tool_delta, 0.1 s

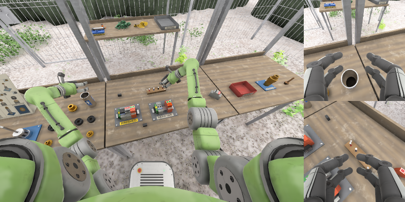R 86 564 568, -54 80 28, 45 0 89, 16, tips 18 -20 145, 18 12 144, -18 12 144, -18 -12 144. L -466 496 480, 6 57 82, 100 1 -8, 54, tips 18 35 147, 18 -35 146, -18 -35 146, -18 35 147. Base. Head 0 54. Camera 708, 0 81 58, 100 0 0

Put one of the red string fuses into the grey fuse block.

R509534511485519515484t500517494i500481491m500481491r500519491 L500500500500500500499t500500500i500500500m500500500r500501500 B500500500
